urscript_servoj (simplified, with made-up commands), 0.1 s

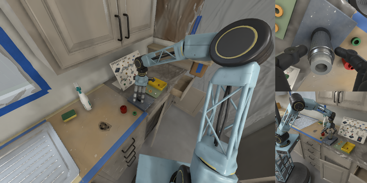R joints 10 33 50 103 -28 58 -127, 627 288 1045, -1 0 -100, -100 5 1, 60, tips 0 -43 167, 30 125 157, 0 41 169, -30 125 157. Torso joints 485. Base. Head 10 44. Camera 21 217 1640, 71 12 -70, 17 -99 0
servoj([0.1806, 0.5679, 0.8723, 1.7943, -0.4957, 1.0192, -2.2122])
rq_move(155)
set_thumb([0.000, -0.043, 0.167])
set_index([0.030, 0.125, 0.157])
set_middle([0.000, 0.041, 0.169])
set_ring([-0.030, 0.125, 0.157])
set_torso([0.485])
set_base([0.000, 0.000, 0.0000])
set_head([0.1669, 0.7704])

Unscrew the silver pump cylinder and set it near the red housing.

servoj([0.1047, 0.5272, 0.7623, 1.7940, -0.4264, 0.9964, -1.8323])
set_index([0.030, 0.124, 0.158])
set_ring([-0.030, 0.124, 0.157])
set_base([0.000, 0.000, 0.0003])
